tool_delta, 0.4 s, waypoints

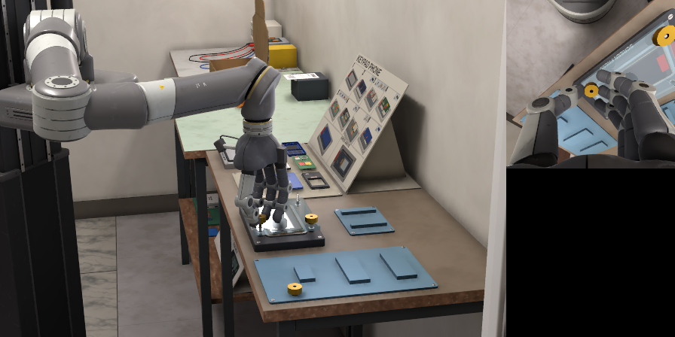R -2 653 1640, 0 100 0, 54 0 84, 22, tips 0 -22 175, 30 18 177, 0 23 178, -30 19 177. Camera 1523, -1 32 95, 100 2 0

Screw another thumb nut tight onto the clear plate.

R500500508500500500485t500503499i500500500m500495499r500501500
